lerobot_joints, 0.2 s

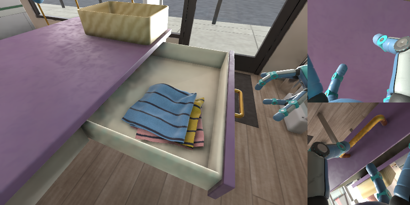R joints 12 78 -42 103 118 -31 -68, 393 -359 771, 35 62 -70, 37 60 71, 40, tips 0 -27 123, 96 0 109, 0 27 123, -96 0 108. L joints 74 60 -57 124 93 -97 102, 373 205 982, 1 0 -100, -92 -39 -1, 60, tips 0 37 123, 96 0 108, 0 -37 123, -93 0 111. Torso joints 425. Base. Head -8 45. Camera 157 -11 1020, 70 -10 -71, -14 -99 0
{"right_j1.pos": 11.7, "right_j2.pos": 78.2, "right_j3.pos": -42.4, "right_j4.pos": 103.2, "right_j5.pos": 118.5, "right_j6.pos": -31.0, "right_j7.pos": -68.2, "right_grip.pos": 32, "right_thumb_x.pos": 0.0, "right_thumb_y.pos": -26.7, "right_thumb_z.pos": 123.2, "right_index_x.pos": 96.2, "right_index_y.pos": 0.0, "right_index_z.pos": 108.5, "right_middle_x.pos": 0.0, "right_middle_y.pos": 26.6, "right_middle_z.pos": 123.1, "right_ring_x.pos": -95.8, "right_ring_y.pos": 0.0, "right_ring_z.pos": 108.5, "left_j1.pos": 74.2, "left_j2.pos": 59.9, "left_j3.pos": -57.2, "left_j4.pos": 124.0, "left_j5.pos": 93.4, "left_j6.pos": -97.5, "left_j7.pos": 102.0, "left_grip.pos": 48, "left_thumb_x.pos": 0.0, "left_thumb_y.pos": 36.7, "left_thumb_z.pos": 123.2, "left_index_x.pos": 96.3, "left_index_y.pos": 0.0, "left_index_z.pos": 108.1, "left_middle_x.pos": 0.0, "left_middle_y.pos": -36.9, "left_middle_z.pos": 123.1, "left_ring_x.pos": -93.3, "left_ring_y.pos": 0.0, "left_ring_z.pos": 111.1, "t1.pos": 425.4, "forward.pos": 0.0, "left.pos": 0.0, "turn_left.pos": 0.0, "pan.pos": -8.0, "tilt.pos": 45.0}

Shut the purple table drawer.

{"right_j1.pos": 12.9, "right_j2.pos": 76.1, "right_j3.pos": -43.9, "right_j4.pos": 101.8, "right_j5.pos": 116.6, "right_j6.pos": -30.6, "right_j7.pos": -67.4, "right_grip.pos": 32, "right_thumb_x.pos": 0.0, "right_thumb_y.pos": -26.8, "right_thumb_z.pos": 123.2, "right_index_x.pos": 96.3, "right_index_y.pos": 0.0, "right_index_z.pos": 108.5, "right_middle_x.pos": 0.0, "right_middle_y.pos": 26.5, "right_middle_z.pos": 123.1, "right_ring_x.pos": -95.9, "right_ring_y.pos": 0.0, "right_ring_z.pos": 108.4, "left_j1.pos": 74.2, "left_j2.pos": 59.9, "left_j3.pos": -57.2, "left_j4.pos": 123.9, "left_j5.pos": 93.4, "left_j6.pos": -97.5, "left_j7.pos": 102.0, "left_grip.pos": 48, "left_thumb_x.pos": 0.0, "left_thumb_y.pos": 36.3, "left_thumb_z.pos": 123.2, "left_index_x.pos": 96.3, "left_index_y.pos": 0.0, "left_index_z.pos": 108.0, "left_middle_x.pos": 0.0, "left_middle_y.pos": -37.0, "left_middle_z.pos": 123.0, "left_ring_x.pos": -96.1, "left_ring_y.pos": 0.0, "left_ring_z.pos": 108.4, "t1.pos": 425.4, "forward.pos": -0.1, "left.pos": 0.0, "turn_left.pos": 0.0, "pan.pos": -8.0, "tilt.pos": 44.9}
